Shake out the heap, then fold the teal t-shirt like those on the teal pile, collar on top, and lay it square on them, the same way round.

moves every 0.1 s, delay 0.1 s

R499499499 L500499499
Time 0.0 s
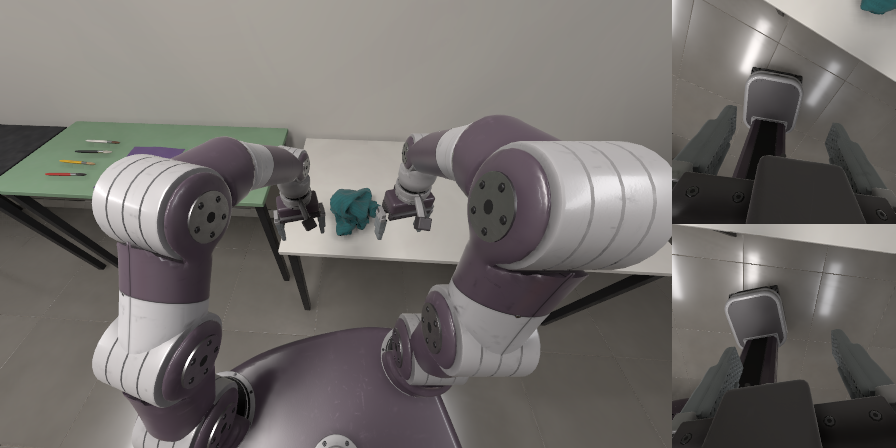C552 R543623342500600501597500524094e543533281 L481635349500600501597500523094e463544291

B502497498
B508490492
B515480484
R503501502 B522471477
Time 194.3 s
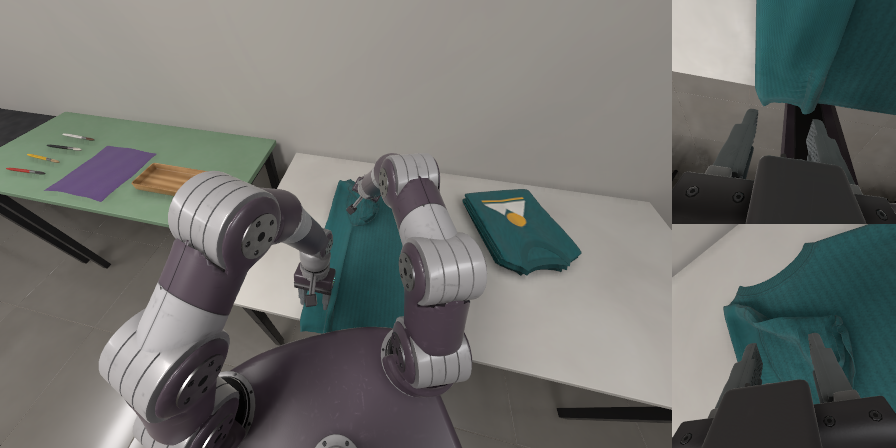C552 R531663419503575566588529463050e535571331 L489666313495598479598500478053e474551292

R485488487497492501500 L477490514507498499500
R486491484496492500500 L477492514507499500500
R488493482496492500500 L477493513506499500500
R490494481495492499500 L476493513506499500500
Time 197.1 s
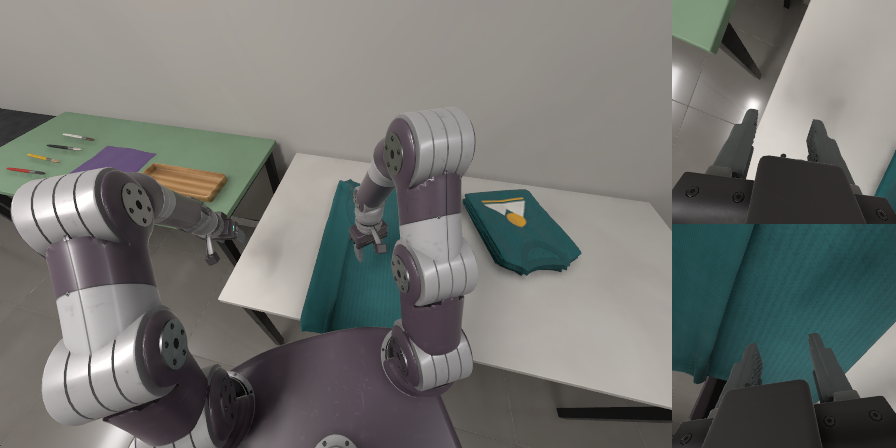C552 R529662347509599490589496546050e532546317 L422657361500592539600500501053e437552294

R503498487495495500500 L493498507
R502499495498498500500
R501499499
hold
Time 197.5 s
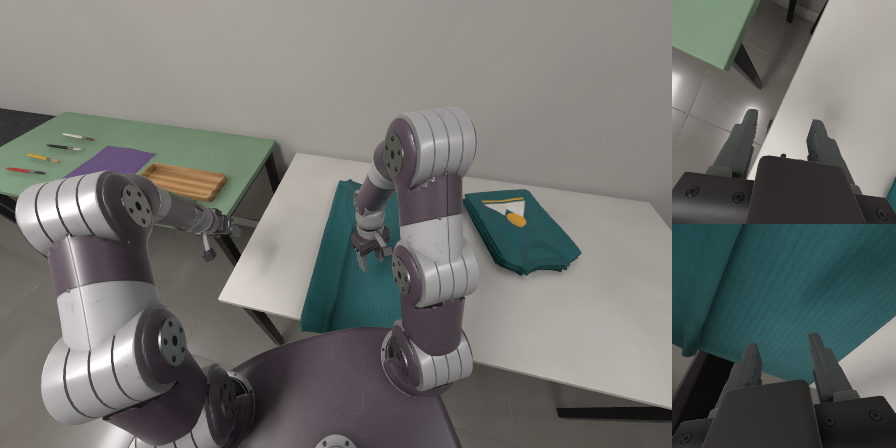C552 R530662341511598483585500553050e532545316 L418656365499591542600499504053e435553295

hold
hold
L501499499
R500500500 L502499499
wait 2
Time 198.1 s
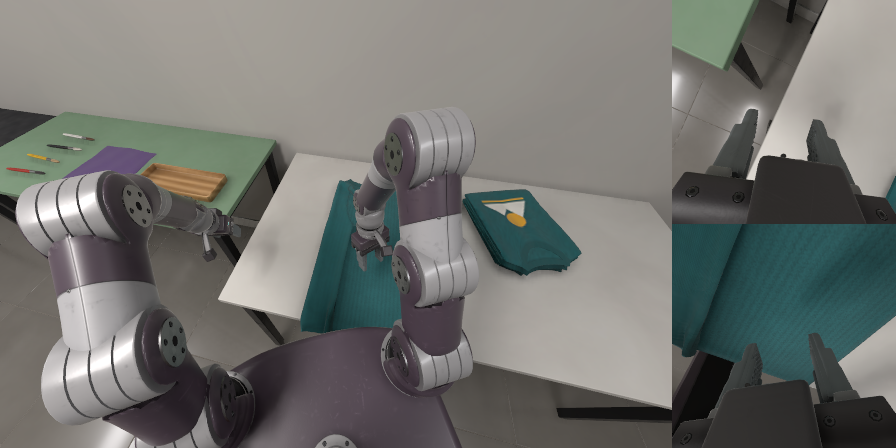C552 R530662341511598483585500553050e532546317 L418656365499591543600500504053e435553295

hold
B500500499
B500500493
B500500483
B500500471
B500501461
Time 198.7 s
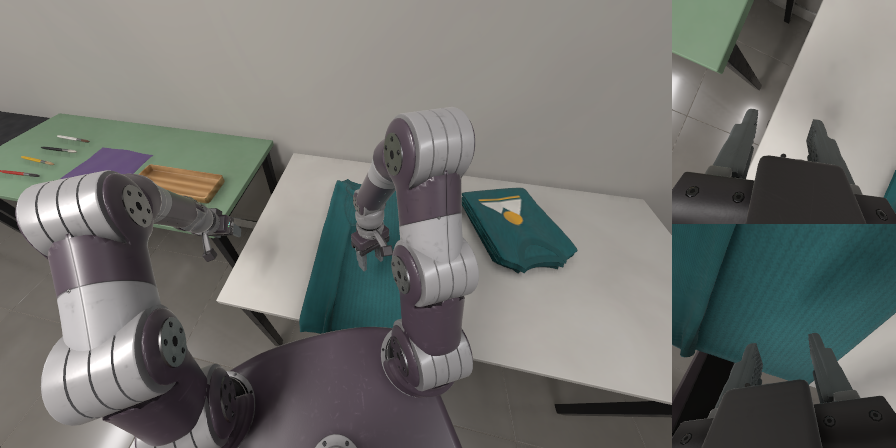C552 R530662341511598483585499553050e532546317 L419656365499590543600499504053e435553295

B500501452
B500501444
B500500437
B500500430
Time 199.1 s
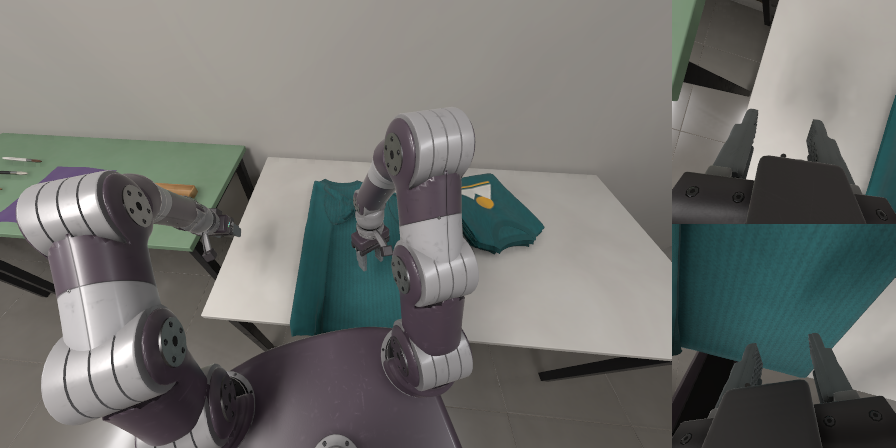C552 R530662341511598483585499553050e532546317 L419656365499591542600499504053e435553295

B499501424
B499501421
B500501419
B500501418
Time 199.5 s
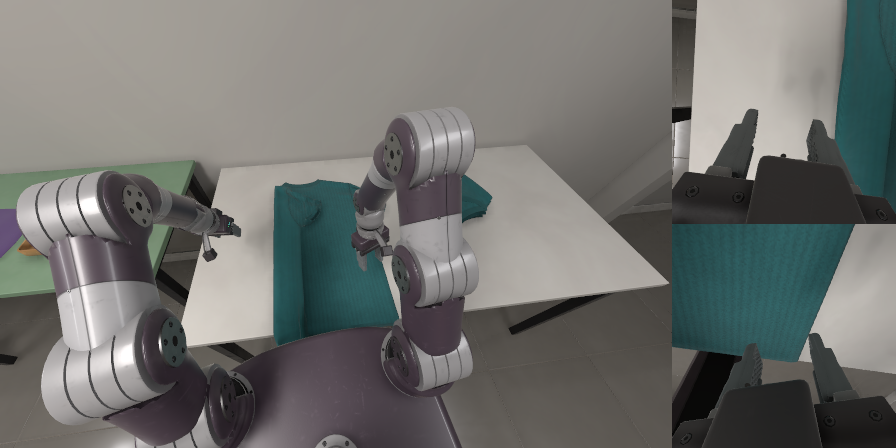C552 R530662341511598483585500553050e532546316 L418656364499591542600500504053e435553295

B500501419
B500501420
B500501423
B500500429
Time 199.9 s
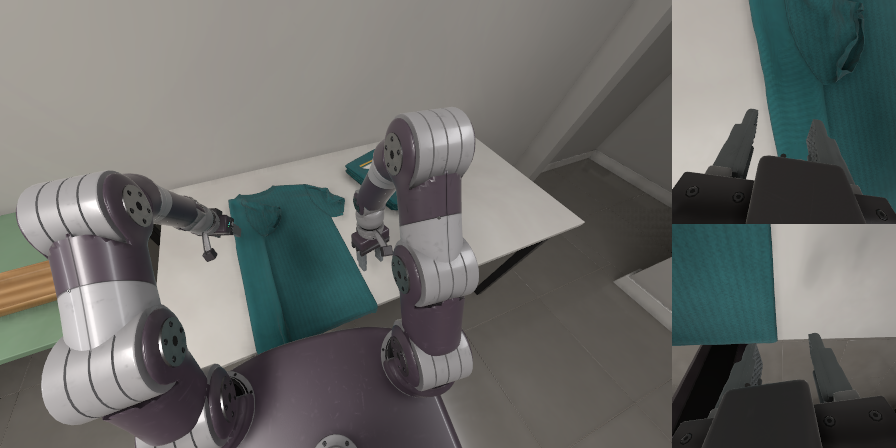C552 R530662341511598483585500553050e532546317 L418656364499591542600500504053e435553295

B500500434
B500501442
B500501449
B500500459
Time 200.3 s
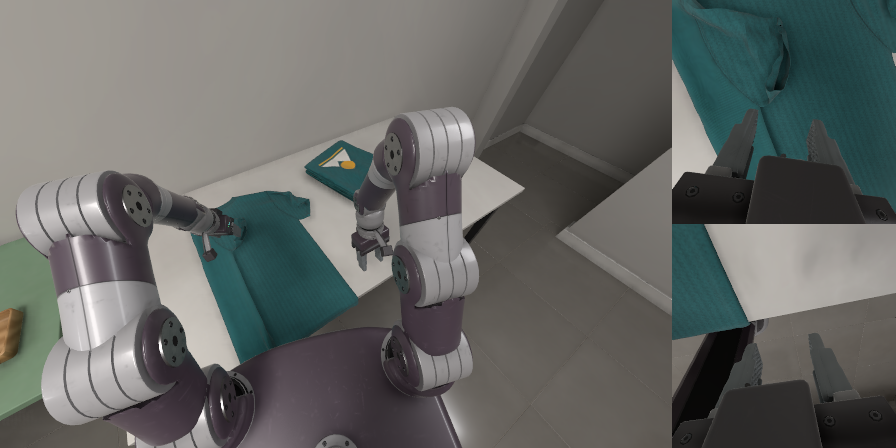C552 R530662341511598483585500553050e532546317 L418656364499591542600500504053e435553295

B499500469
L501499499 B499500479
B500500489
hold
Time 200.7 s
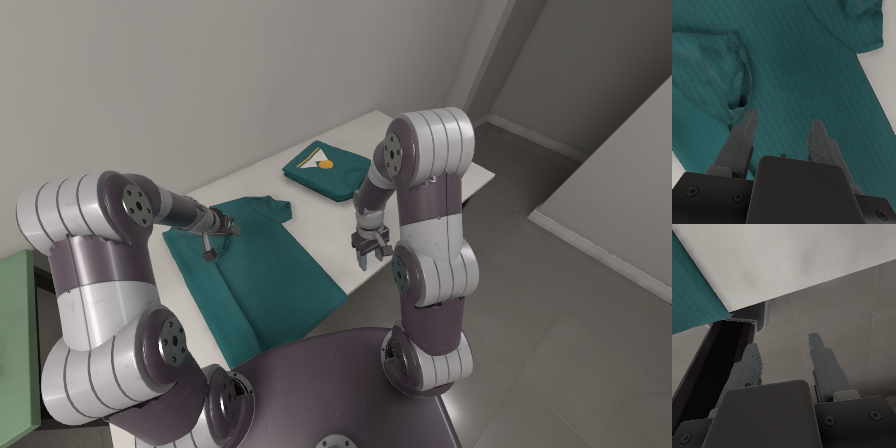C552 R530662341511598483585500553050e532546317 L418656364499591542600500504053e435553295

hold
hold
hold
R498500498 L503499507
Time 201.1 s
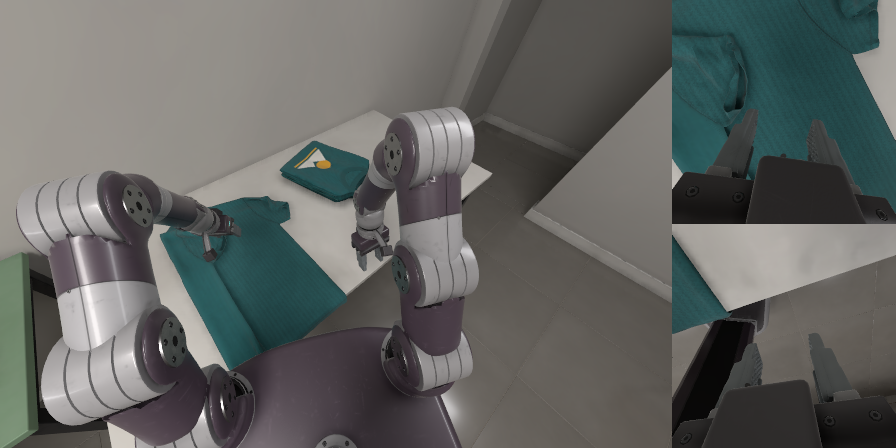C552 R530662341511598483585500553050e532546317 L419656364499591542600500504053e435553295

R495502496499499499500 L507500516501499500500
R492505495498499499500 L511502526502498500500
R490506494498499499500 L513503533503498501500
R489507493498498499500 L515504537503498501500
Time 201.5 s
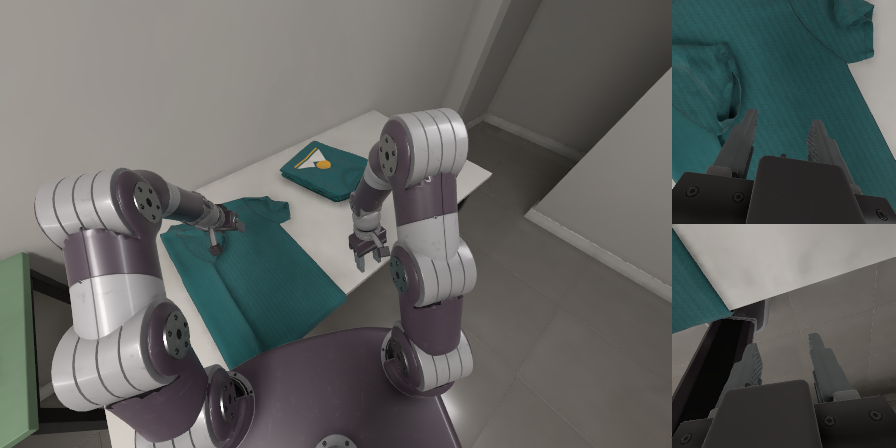C552 R528663340512598482584499554050e530547318 L421657371498590543600499505053e436555300

R489507492498498499500 L516504537503498500500
R489508492498499499500 L517505536503498500500
R488509492498499499500 L518507535503498500500
R488509492498498499500 L518508534503498501500
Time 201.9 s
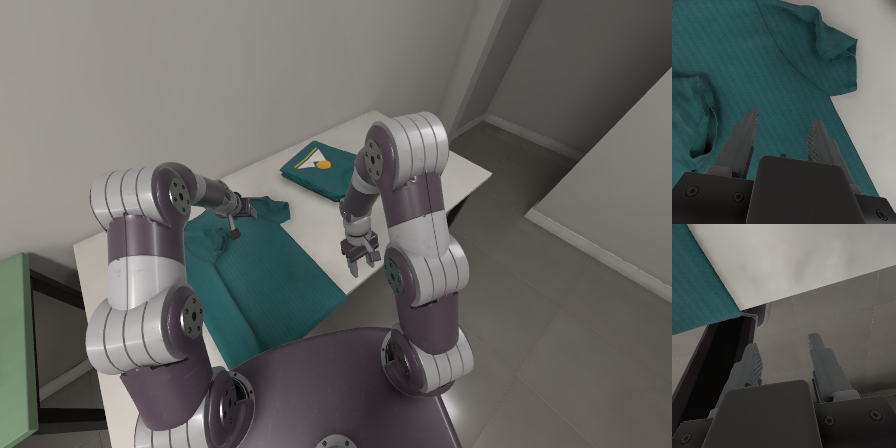C552 R523666337515597479583499556050e526549319 L427659386496589546600500508053e440562309

R488509492498498499500 L519509534504498501500
R488510491497498499500 L520510533504498500500
R487511491497498499500 L521511533504498500500
R487511492498498499500 L522511531504497501500
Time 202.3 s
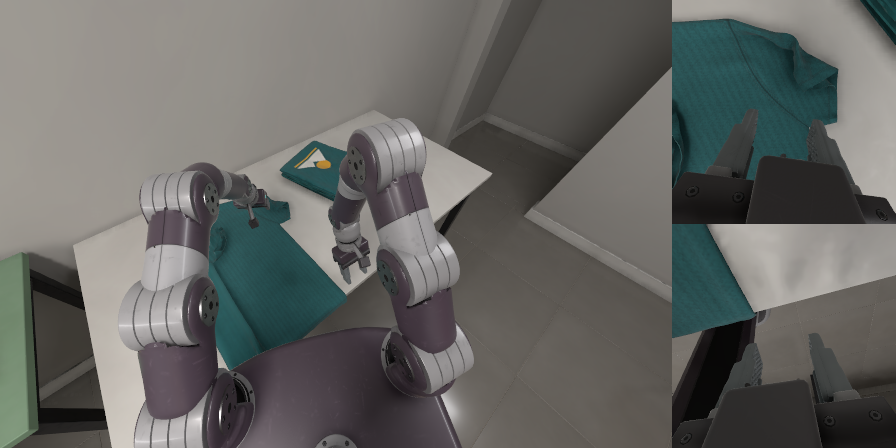C552 R518671334517596476581500558050e520553321 L435664401494587549599500511053e444571317

R487510492498498498500 L523512530504496501500
R488510491497498498500 L524512529505496501500
R488511492497498499500 L523515527505496501500
R489516492498498499500 L518521525505496500500
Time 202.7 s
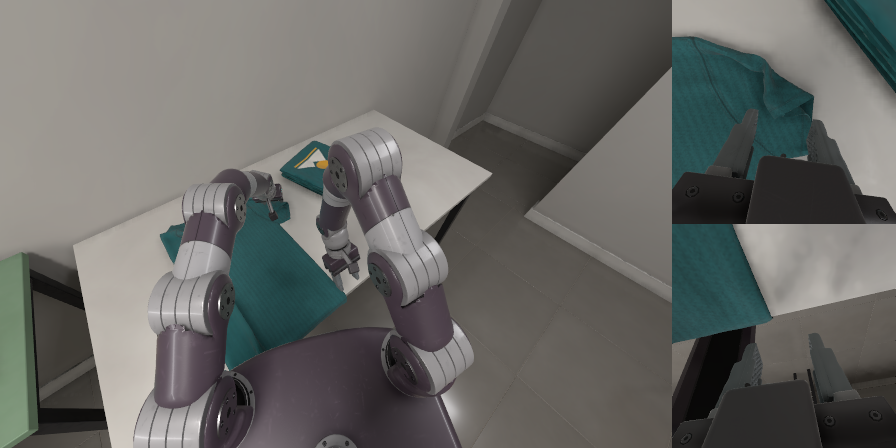C552 R512676331521594473579500561050e513557323 L445669414491584553599501516053e451584324

R491520493498498499500 L513525521505497500500
R494519495 L506524514
R497516497 L502520507
R499509498500500500500 L500510502
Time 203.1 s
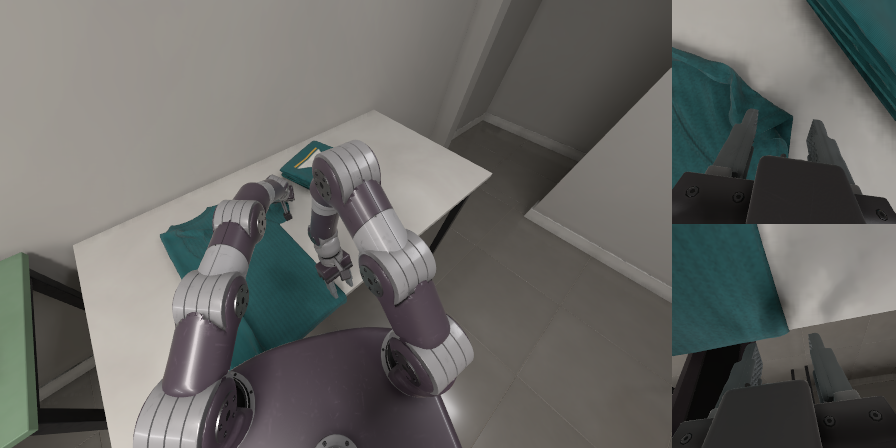C552 R509683328523593471578500563050e507564326 L450679423488582557598500521053e455600329

R500503499 L499502500
hold
hold
R500500499 L501501499
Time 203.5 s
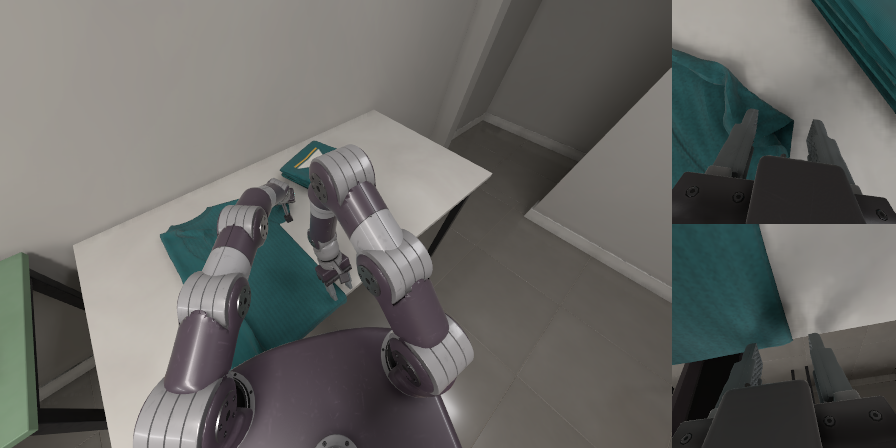C552 R508686328523593471578500563050e506567327 L450682424488581557598500521053e455603329

R500501499 L501504499
R500502499 L501507499501499500500
R500502499 L500507499
R500502499 L500507499
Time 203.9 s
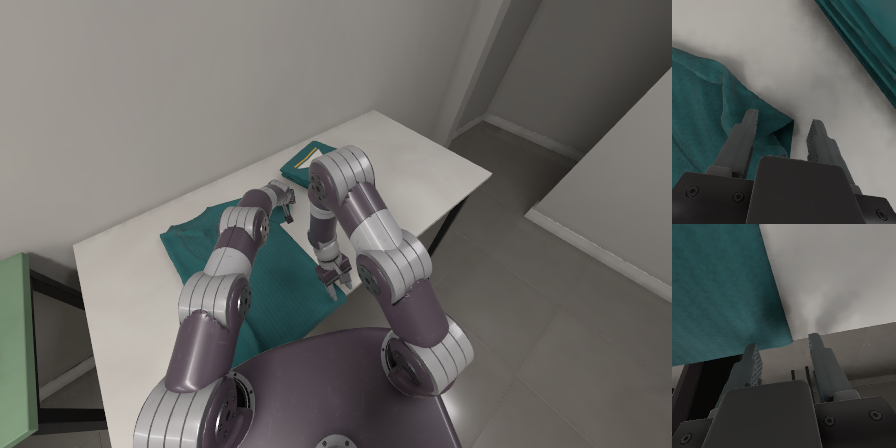C552 R508687328523593471578500563050e506567327 L450684424488581558598500521053e455605329

R501501499501499500500 L500505499500500501500
hold
R500499499500500500500
hold
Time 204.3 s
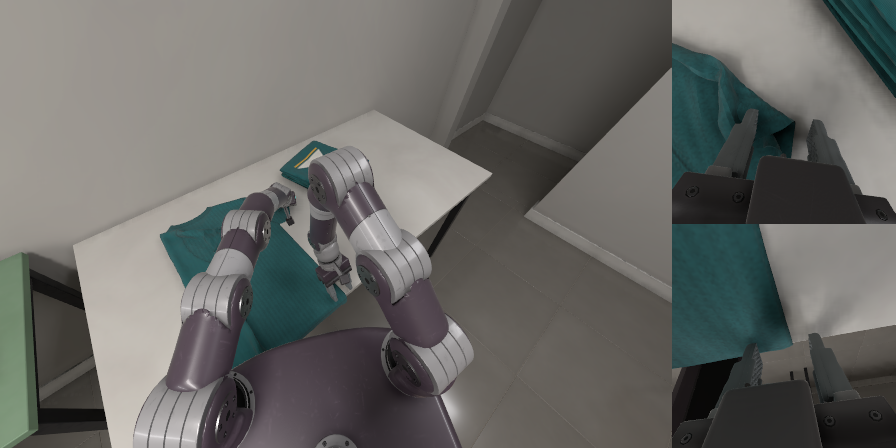C552 R508688328524593472577500563050e506568327 L450687424487581558598501521053e455607329

hold
hold
R501501499 L500500499
L500501499
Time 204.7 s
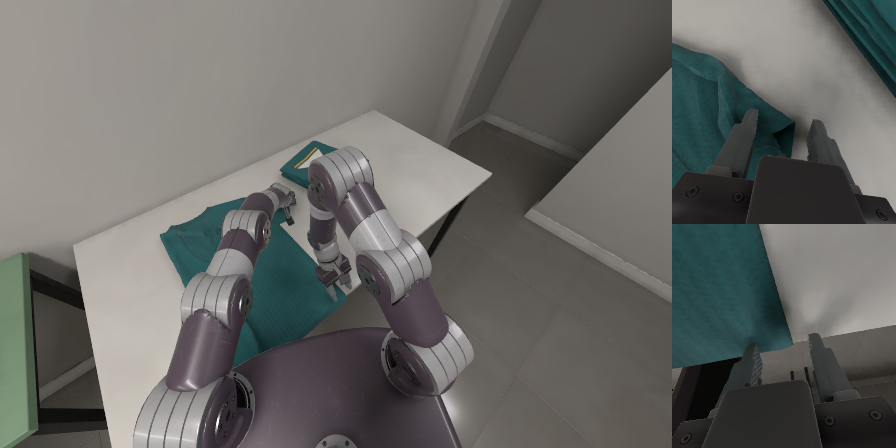C552 R508688328524593471577500563050e506568327 L450687424487581558598501521053e455607329

R501501499 L500501500
R500501498
R500502498 L500501499
R500502498500500500493 L500501499500500499490
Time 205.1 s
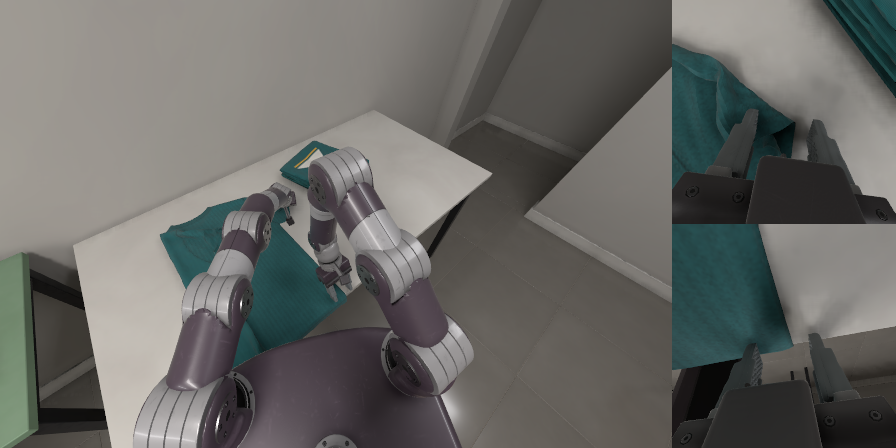C552 R508688328524593471577500563050e506568328 L450687425487581558598501521053e455608330

R499501498 L498501499
R497500497500500500489 L496501498500500500492
R497500496 L495501498
R497500496500500500492 L495501498500500500490
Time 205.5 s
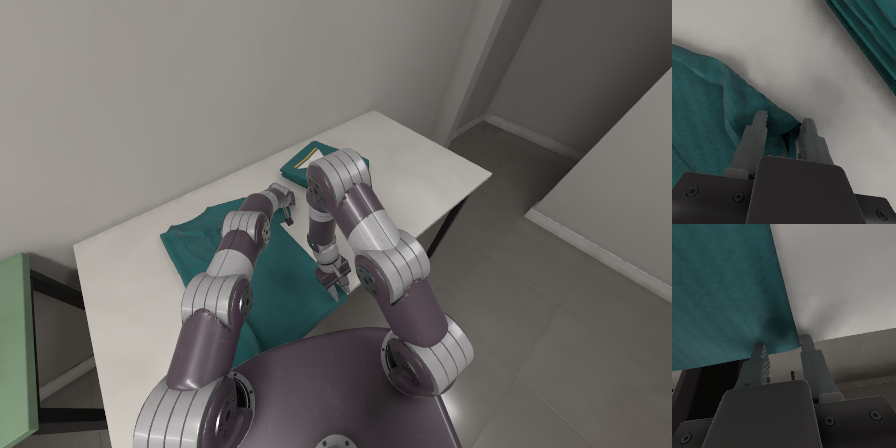C552 R508689327523593471578500563035e505569328 L449687425487581558598501522035e454608330

R496500496 L495501497
R496500496500500500490 L495501497500500500490
R496501496 L494502498500500500490
R497501495500500500492 L495502498500500500494
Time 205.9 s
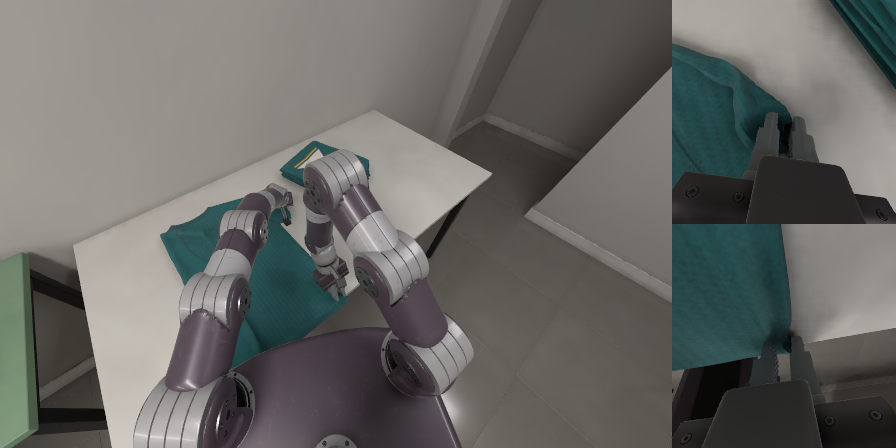C552 R506689326523593471578500563017e504569327 L447687424487580558598501521015e453608330

R497501495 L494502497
R497501496500500500495 L495502497499500500495
R497501497 L495502498
R498501497
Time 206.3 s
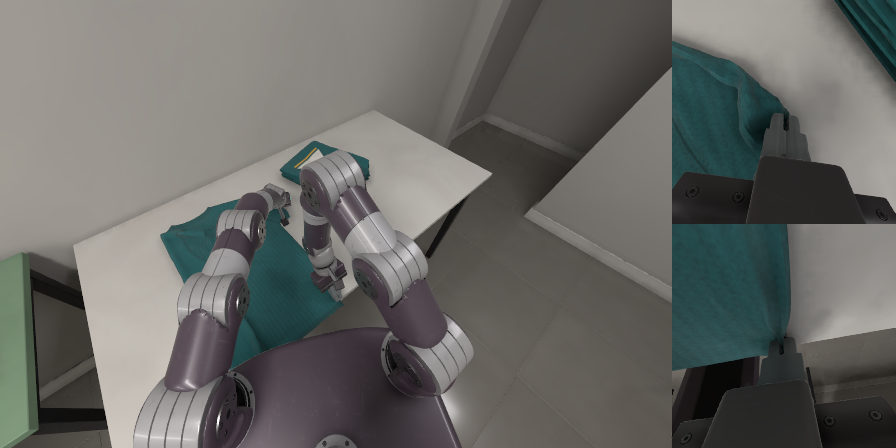C552 R505689324523593471577500563003e502569326 L445687424487581558598501521004e452607330

L498502498
L499502498500500500500
R500501499
hold
hold
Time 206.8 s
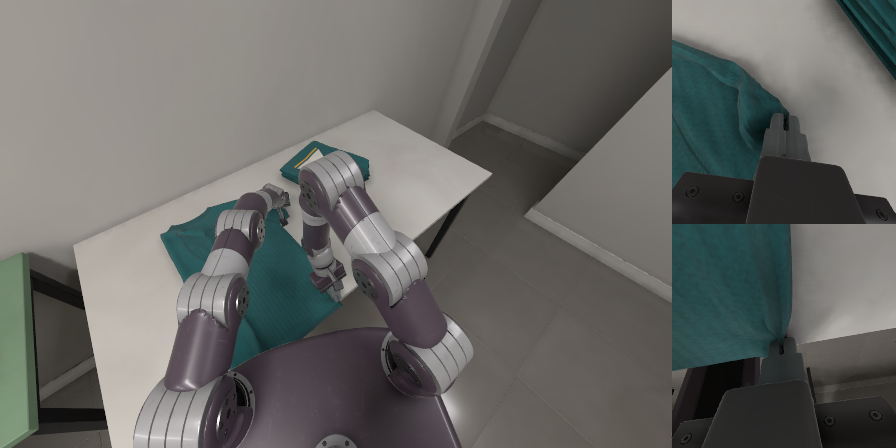C552 R504689324523593471578500563003e502569326 L444687424487580558598500521004e452607330

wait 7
R500499498500500499500 L498497497499499499500
R499496498 L497491496499498499500
R498492497501500499500 L495482495499497498500
R497489496 L493476493499496498500
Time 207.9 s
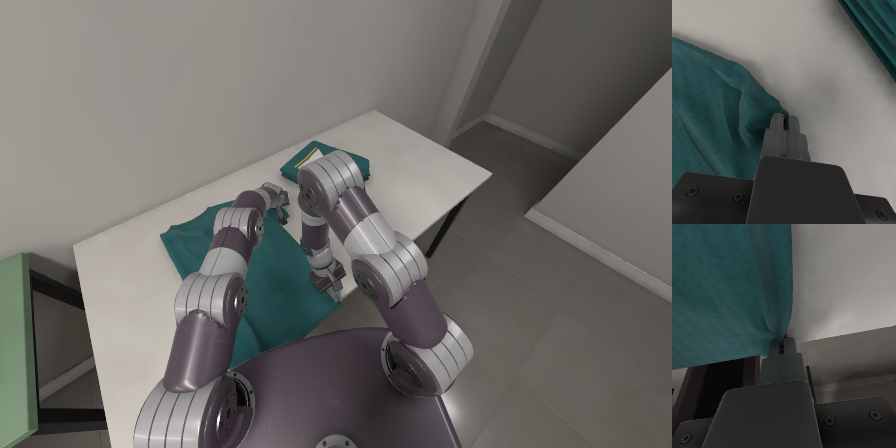C552 R504688323524593471578500563003e502568325 L444685423487581557597500523004e452605329

R497489495 L491474491499495499500
R496489495500500499500 L490476490499495499500
R496490496 L490478490499495499500
R496491495 L489479489499495499500
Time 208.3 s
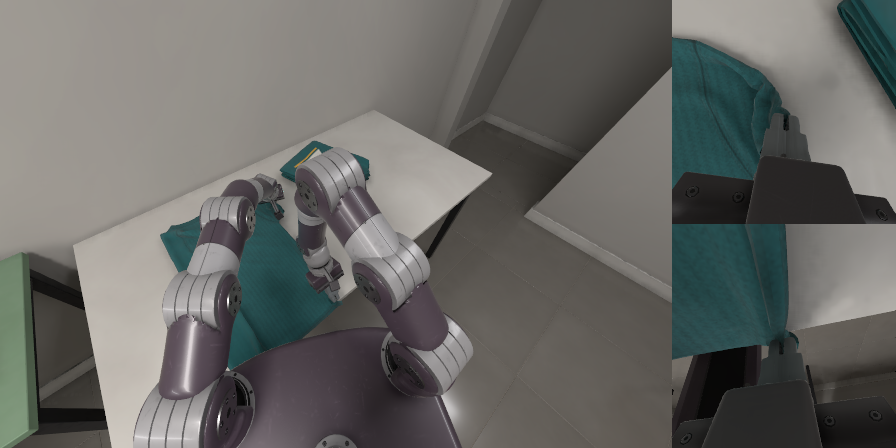C552 R502683322525593472578498563003e502565322 L440675420485582555595498530004e450595328

R496491495 L489480489499494498500
R495491495501499499500 L489480489499494498500
R495491495 L488481488499495499500
R495492494 L487482488500495499500
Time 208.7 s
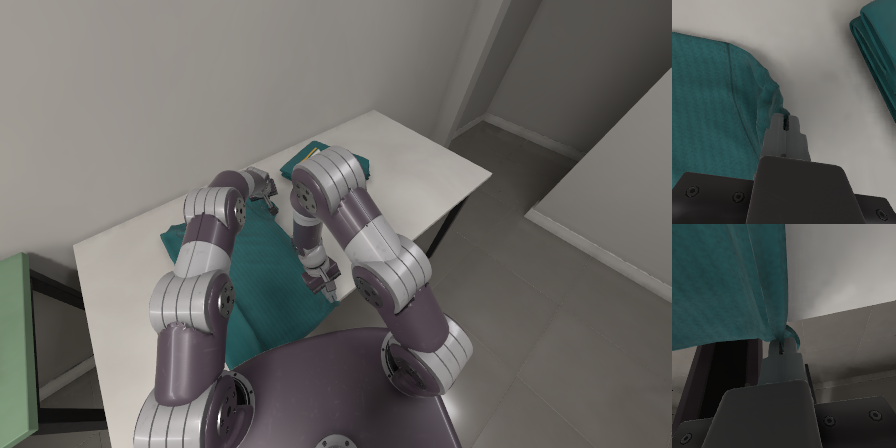C552 R500680320526593473577497564003e501562318 L435667416483583553593496537004e448586325

R495492494 L488483488500495498500
R494492494 L488483487499495498500
R494492494 L486483486499495499500
R495493493501500499500 L485484486499495499500
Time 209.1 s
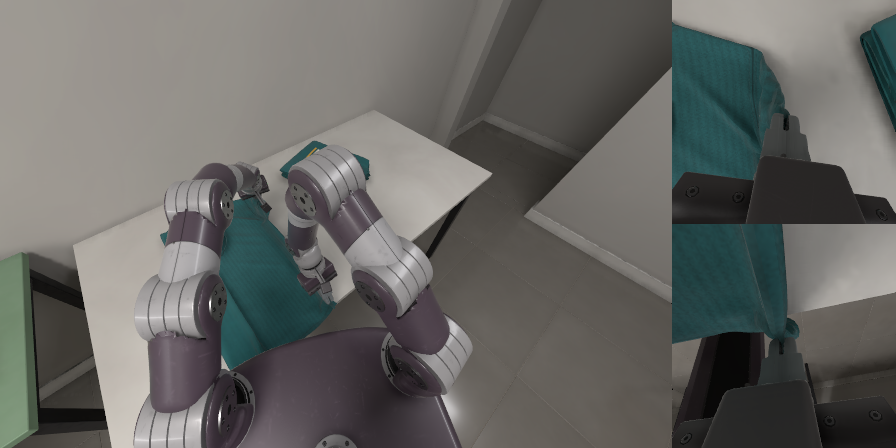C552 R498677318526593473577497564003e501559315 L429660411481584551590494544004e446578321

R494493493 L485484486499494498500
R494493493 L485485485500494498500
R493493493 L484485484500495499500
R493494492500499499500 L483486484499495499500
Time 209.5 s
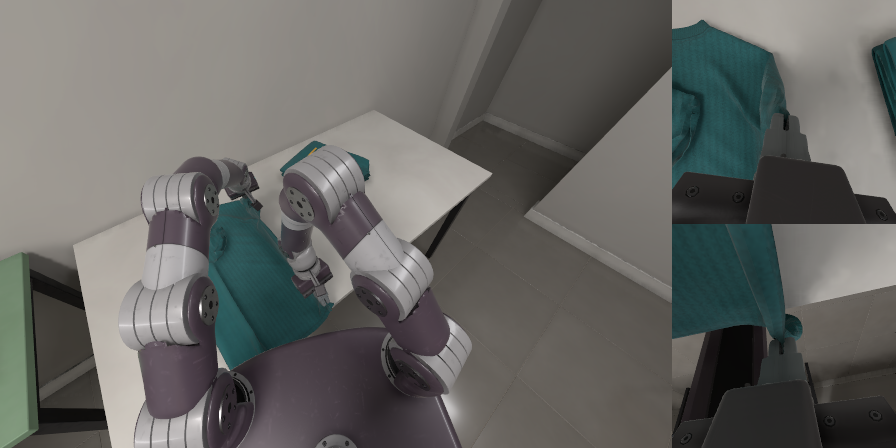C552 R495674315527593474577496564003e500557312 L423654405479584549586492550004e443571317

R493494492 L481488483499495498500
R492496492 L481491482500495498500
R492498492 L481496481500494499500
R492500492501500500500 L482501482500494499500
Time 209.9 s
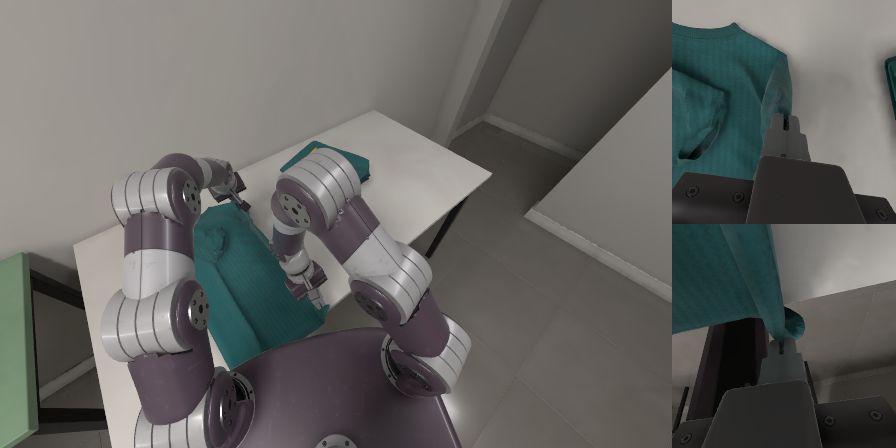C552 R492672312528592474576495565003e499556309 L415649398478585548582490556004e440565312

R493502492 L482506483500495498500
R493504492 L483508483499495498500
R493504493500500499500 L483509484500494499500
R494504493 L484510485500494499500
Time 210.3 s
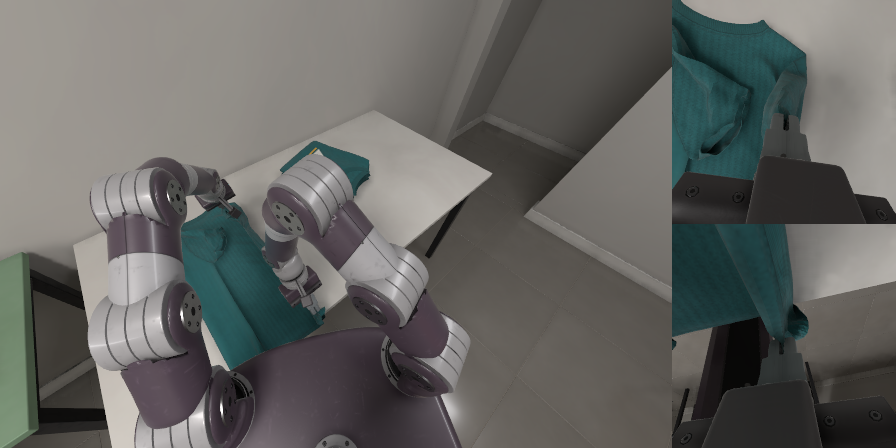C552 R488673309529593475576494565003e496557306 L407652391477586545577488563004e436563310

R495504493 L485510485500495498500
R495504494501500500500 L486511485500495498500
R495505494 L487511487500495499500
R495505494501499500500 L488511487500494499500
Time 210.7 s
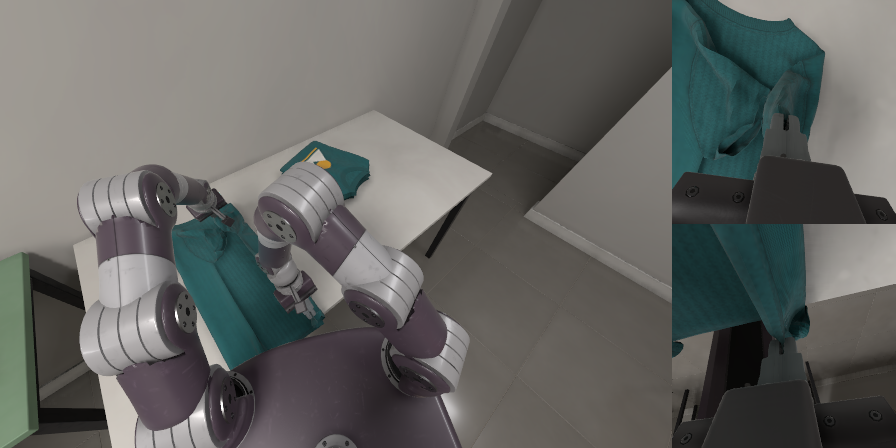C552 R485675307530592476576493565003e493559305 L400658385475587544572486568004e432564308

R495505495 L488512487500494499500
R496505495 L488512487500495499500
R496506495500500499500 L489513488500495498500
R496506495501500499500 L490514489501495498500
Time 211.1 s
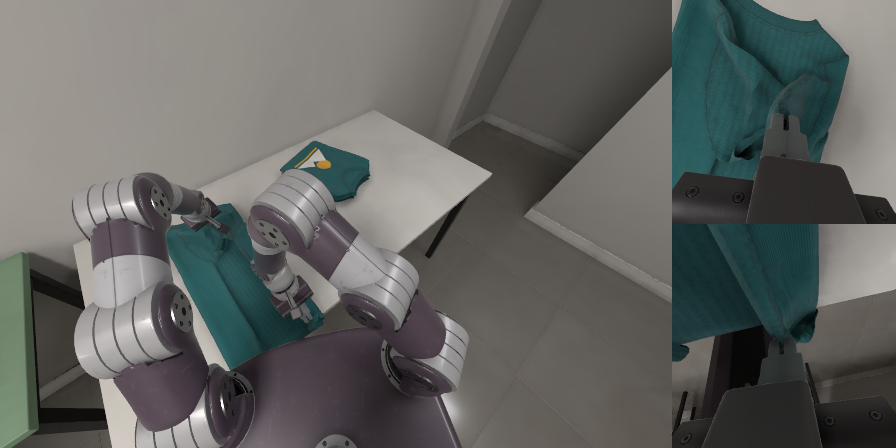C552 R483678305530592476575492565003e490561304 L395663380474587542566485574004e429566308

R496506495 L489515489501494499500
R497506495 L490515489501494499500
R497507495 L491515489500495499500
R497508495 L491517490500495499500
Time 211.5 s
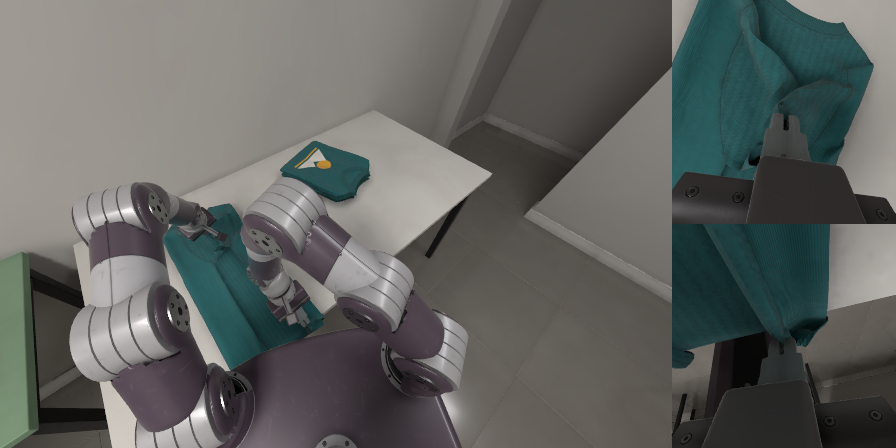C552 R481681303531592477575491565003e488564303 L390670376473587540559482578004e426569308

R497508496501499499500 L492519491501495498500
R497508497 L493519492501494498500
R498507497 L495515494501495499500
R500505498 L498511496500497500500
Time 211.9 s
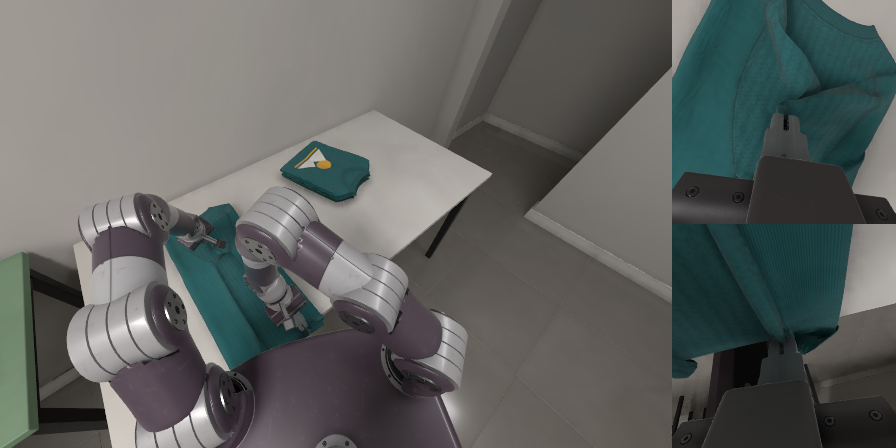C552 R480684301532592478575489566003e485567302 L386679372472588539553480583004e424575308

L500505498
hold
hold
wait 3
L502498500
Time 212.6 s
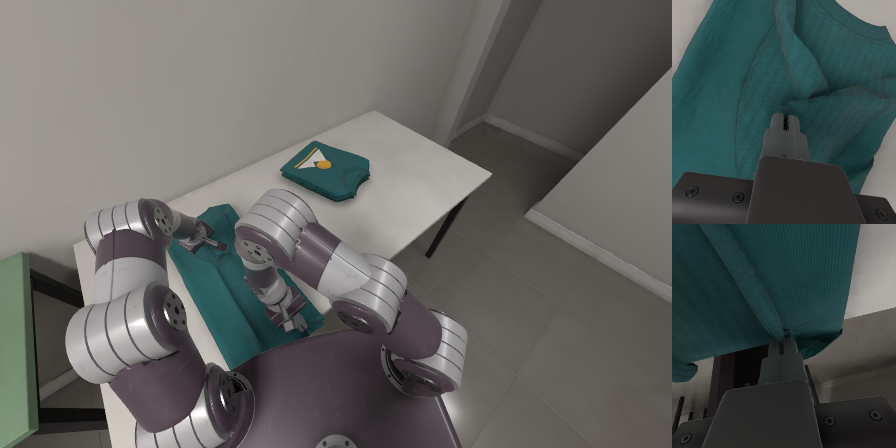C552 R479685301532592478575490566003e484568302 L386681372471588538552480583004e423578308

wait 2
L501499499
hold
L501500499
R502500499 L501502499
R501500499500500500517 L501502499501500500517
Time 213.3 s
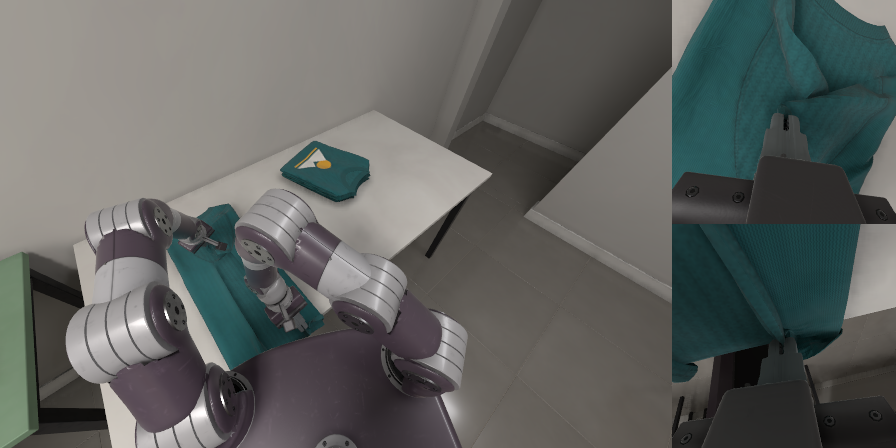C552 R479685301532592478575490566003e484568302 L386681372471588538552480583004e423578308

R500500499
R498499497500500500532 L499497498500500500534
R497497496 L499494495
R496493495500500500512 L499490494500500500510
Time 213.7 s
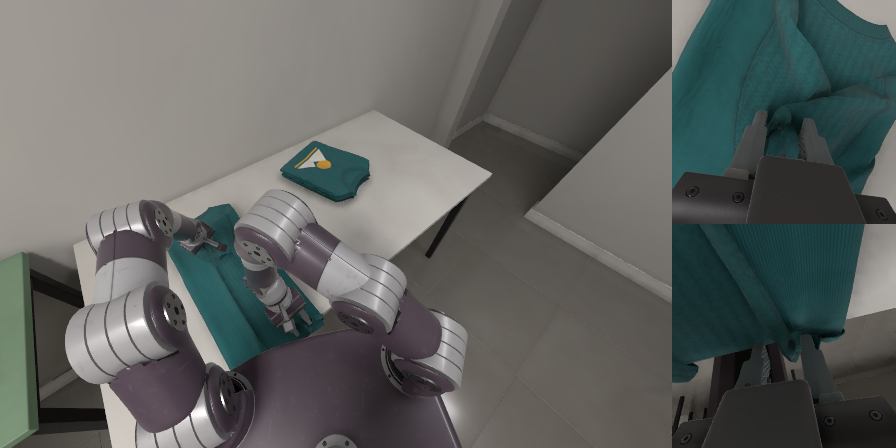C552 R479685301532592478575490566041e484568302 L386681372472588539552480583041e423579308

R496488495 L499485493
R497488496 L500485494
R499493498 L501491496
hold
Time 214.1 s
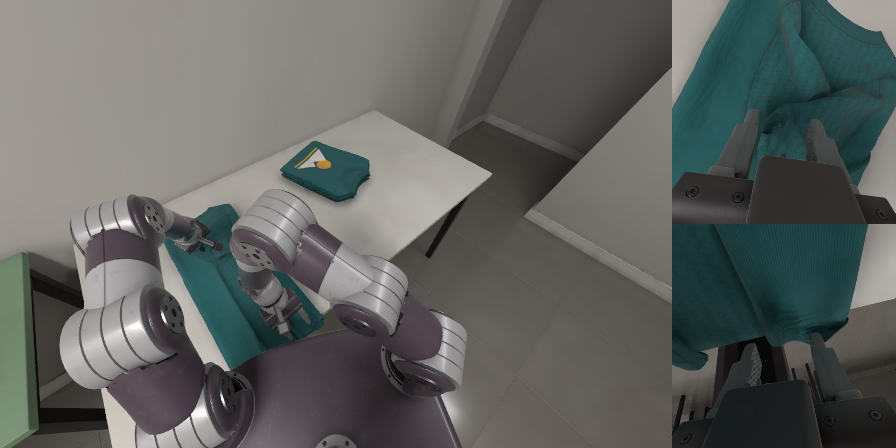C552 R477682299532592478575490566053e484566300 L385677369472588539552480583051e423574306

hold
hold
hold
R500491502501502502500 L503497500500501501500
